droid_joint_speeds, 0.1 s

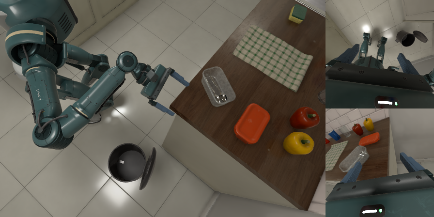R joints 108 83 -94 121 -145 80 82, 502 -476 1019, 74 -53 -40, -62 -77 -12, 110. L joints 158 -3 -121 60 -17 105 -127, 351 -29 1201, 0 0 -100, 0 -100 0, 110. Torso joints 253. Camera 349 -708 1595, 15 33 -93, 97 -21 8

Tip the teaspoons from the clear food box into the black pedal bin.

[0.05, -1.19, -0.06, -0.94, 0.22, 0.79, 0.50, 0.00, 0.00, -0.01, 0.00, -0.01, 0.00, 0.01, 0.00, 0.00, -0.001]
